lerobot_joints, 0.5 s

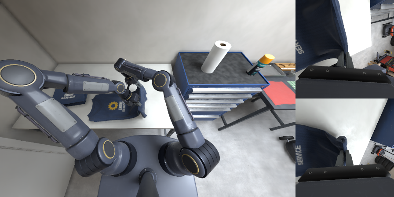R joints -27 82 31 40 -65 102 -147, 549 64 982, 0 -47 -88, 32 -84 44, 6. L joints 22 34 38 122 -25 30 14, 379 63 982, 2 -47 -88, -30 -85 44, 5. Torso joints 587. Base. Head 0 57. Camera 43 2 1587, 54 0 -84, 0 -100 0
{"right_j1.pos": -26.7, "right_j2.pos": 81.6, "right_j3.pos": 31.1, "right_j4.pos": 39.9, "right_j5.pos": -65.0, "right_j6.pos": 101.9, "right_j7.pos": -146.6, "right_grip.pos": 6, "left_j1.pos": 21.9, "left_j2.pos": 33.7, "left_j3.pos": 37.5, "left_j4.pos": 121.7, "left_j5.pos": -25.2, "left_j6.pos": 30.2, "left_j7.pos": 14.5, "left_grip.pos": 4, "t1.pos": 586.7, "forward.pos": 0.0, "left.pos": 0.0, "turn_left.pos": 0.0, "pan.pos": 0.0, "tilt.pos": 57.2}

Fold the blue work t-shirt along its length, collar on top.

{"right_j1.pos": -22.2, "right_j2.pos": 79.0, "right_j3.pos": 31.1, "right_j4.pos": 48.0, "right_j5.pos": -64.8, "right_j6.pos": 97.5, "right_j7.pos": -145.8, "right_grip.pos": 6, "left_j1.pos": 13.4, "left_j2.pos": 37.4, "left_j3.pos": 31.8, "left_j4.pos": 121.1, "left_j5.pos": -29.5, "left_j6.pos": 26.3, "left_j7.pos": 19.5, "left_grip.pos": 0, "t1.pos": 586.7, "forward.pos": 0.0, "left.pos": 0.0, "turn_left.pos": 0.0, "pan.pos": 0.0, "tilt.pos": 57.2}
